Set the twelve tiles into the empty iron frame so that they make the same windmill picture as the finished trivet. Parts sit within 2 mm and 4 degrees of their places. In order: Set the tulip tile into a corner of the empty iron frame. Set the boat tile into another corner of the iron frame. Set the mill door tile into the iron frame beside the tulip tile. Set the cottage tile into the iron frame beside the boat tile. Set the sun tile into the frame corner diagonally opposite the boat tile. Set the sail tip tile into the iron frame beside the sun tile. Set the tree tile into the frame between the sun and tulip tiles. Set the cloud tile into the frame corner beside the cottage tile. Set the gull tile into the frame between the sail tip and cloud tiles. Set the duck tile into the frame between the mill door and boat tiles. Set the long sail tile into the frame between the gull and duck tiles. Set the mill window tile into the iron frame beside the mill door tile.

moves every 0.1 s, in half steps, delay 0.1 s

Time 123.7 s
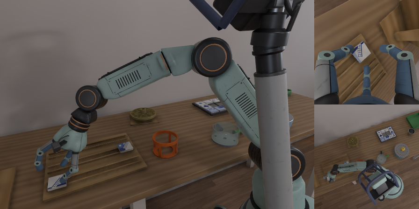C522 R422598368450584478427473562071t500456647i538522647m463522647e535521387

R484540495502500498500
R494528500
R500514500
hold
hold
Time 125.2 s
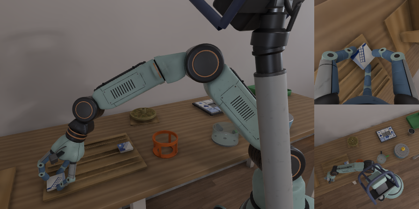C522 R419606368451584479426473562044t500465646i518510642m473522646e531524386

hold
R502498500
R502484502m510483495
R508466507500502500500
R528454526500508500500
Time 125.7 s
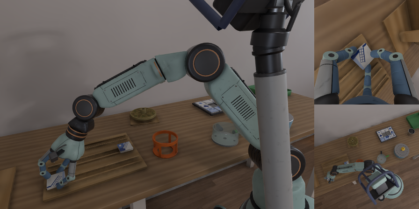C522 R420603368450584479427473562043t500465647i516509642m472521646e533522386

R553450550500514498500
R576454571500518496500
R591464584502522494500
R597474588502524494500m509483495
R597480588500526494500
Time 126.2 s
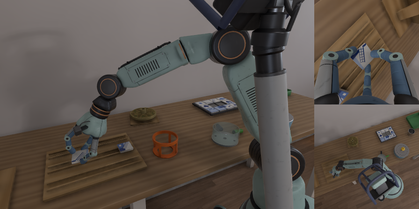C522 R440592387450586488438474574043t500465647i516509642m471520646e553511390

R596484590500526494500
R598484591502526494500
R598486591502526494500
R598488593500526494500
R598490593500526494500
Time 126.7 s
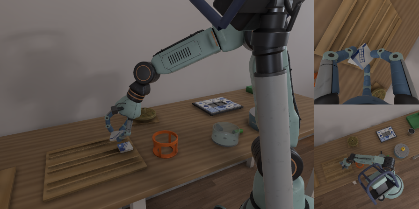C522 R467588412451587500457476587044t500465647i516509642m470519646e575504389

R598492591501526492500
R598492593501526492500
R598494593500526494500
R598494593500526494500
R600494593500526494500
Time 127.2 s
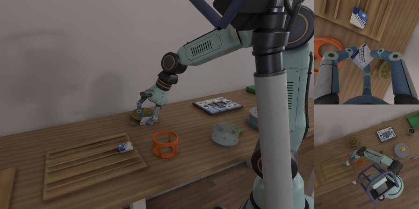C522 R496586439457590511479478595044t500465647i516509642m470519646e585502380

R600496595498526494500
R598498595498526494500
R598498595500526494500
R598498593500526494500
R600498593498526494500m509483495
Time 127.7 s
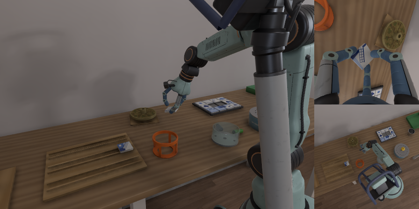C522 R523585463464591519501480598044t500465647i516509642m470519646e580502376

R598500593498526494500
R600502595498528494500
R600504593498526494500
R600504593498526494500
R600504595498526496500
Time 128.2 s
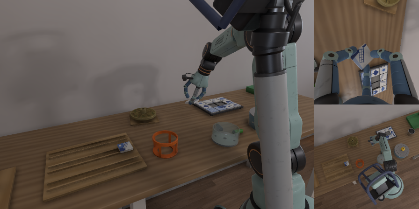C522 R547585485472593523521482596044t500465647i516509642m468518647e573504388

R600508595498526496500m512485495
R600510593498526496500
R600512591498526496500
R602516593496526496500
R602524593496526496500
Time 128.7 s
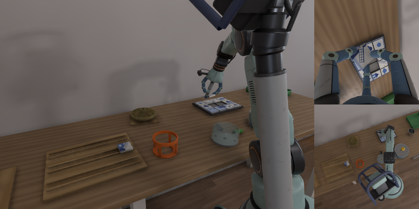C522 R574588510481595525543485589044t500465647i516509642m468518647e576510410

R599530589498524496500
R583542576498520496500
R564552558500516498500
R538552535500510498500
R515542513
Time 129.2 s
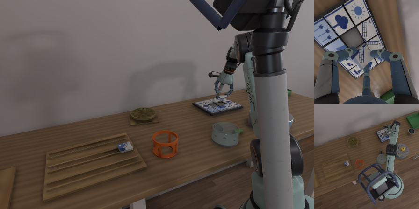C522 R594600527487596526557486581044t500465647i516509642m468518647e583519429

R504526504
hold
R500500500
hold
R500500500
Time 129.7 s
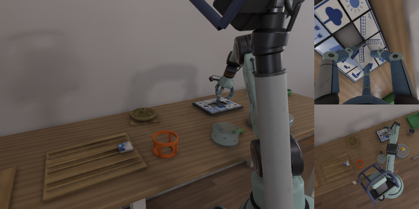C522 R594602528487596526557486581044t500465647i516509642m468518647e583520430

R500508500
R498514502
R498516502500498498500
R500514500
hold
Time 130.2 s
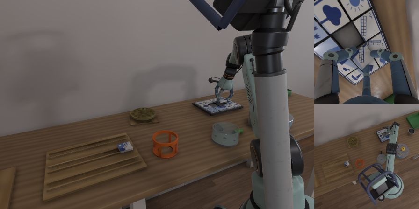C522 R594605528488596526556485581044t500465647i516509642m468518647e583520431

hold
hold
Rt500506498m507492498
Rt500501500m501500500
Rt500498500i502501500m498501500
Rt500496500i504502501m496501500
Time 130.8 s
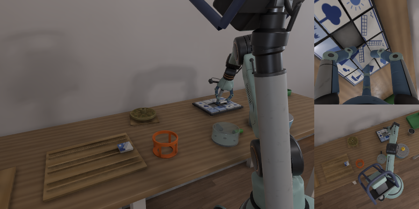C522 R594606528488596526556485581046t500464647i516509642m468520647e583520431

Rm497501500
hold
Rt500501500i510506502m502499500
Ri511507503
Ri510506503
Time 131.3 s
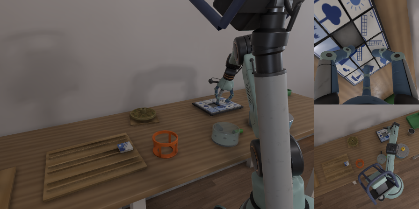C522 R594606528488596526556485581055t500461647i524514644m465520647e583520431

Ri506504502
hold
Ri502501501
hold
R498492500t500495500i506503500m496502500
R496476498
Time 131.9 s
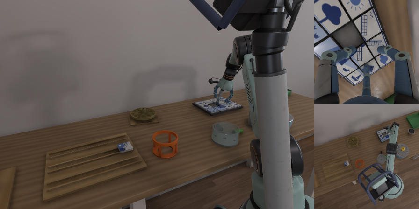C522 R594605528488596526556485581061t500461647i533519647m467520647e583520431

R485462487502494502500
R464454468502488502500
R439454448502480502500
R420460433504472502500
R411468422504468502500
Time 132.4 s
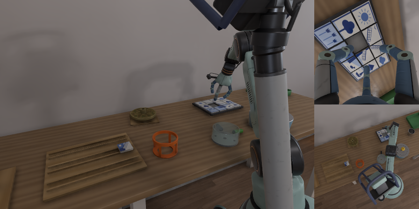C522 R584595519484595526547484587070t500457647i538522647m463521647e578513418

R407474418502468502500
R405478418502468504500
R405482418502466504500
R405486416502466504500
R403488416500466504500
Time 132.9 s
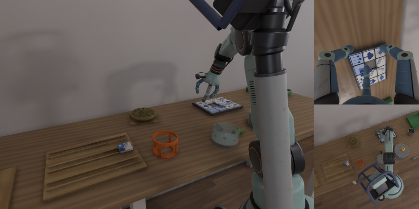C522 R556589495473594523516481597070t500457647i538522647m463521647e573506397

R405488416500466506500
R405490416500466506500
R405492416500466506500
R405494416500466506500
R405496416500466506500
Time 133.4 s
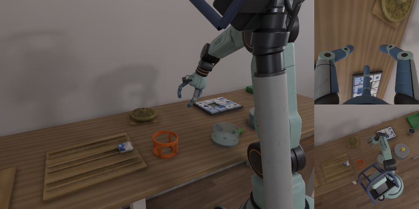C522 R530586471464592514486480597070t500457647i538522647m463521647e575503383

R405496416500466506500
R403496416500464506500
R403498416500464506500
R405502416500466506500
R403504414498466506500
